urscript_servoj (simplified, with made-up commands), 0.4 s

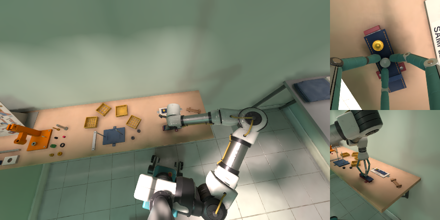R joints 121 20 -113 127 100 -66 131, 446 28 41, 0 0 -100, 86 -51 0, 22, tips 0 -17 199, 14 9 199, -16 9 199. Torso joints 251. Base. Camera 150 9 953, 42 10 -90, 22 -98 0
servoj([2.1129, 0.3545, -1.9784, 2.2211, 1.7419, -1.1439, 2.2822])
rq_move(223)
set_thumb([0.000, -0.017, 0.199])
set_index([0.014, 0.009, 0.199])
set_middle([-0.016, 0.009, 0.199])
set_torso([0.251])
set_base([0.000, 0.000, 0.0000])

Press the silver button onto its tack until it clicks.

servoj([2.1235, 0.3613, -1.9674, 2.2234, 1.7585, -1.1529, 2.2753])
rq_move(217)
set_thumb([0.000, -0.018, 0.199])
set_index([0.016, 0.009, 0.199])
set_middle([-0.017, 0.010, 0.199])
set_base([0.000, 0.000, -0.0002])
